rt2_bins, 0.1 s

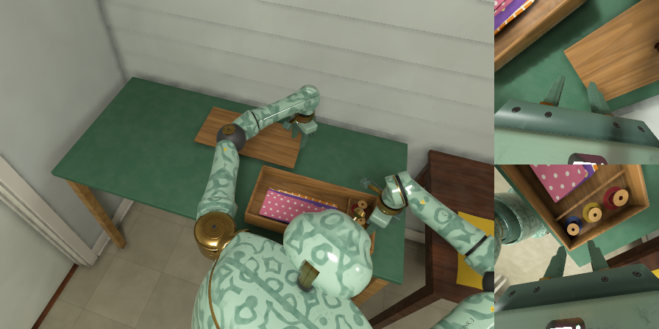R 498 -51 148, -1 0 -100, 100 4 -1, 41. L 650 329 122, 0 -1 -100, 36 93 -1, 45. Base. Camera -96 -24 1035, 47 37 -80, 65 -76 3

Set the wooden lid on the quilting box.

0 129 127 133 128 128 143 159 126 142 128 128 128 128 142 128 128 128
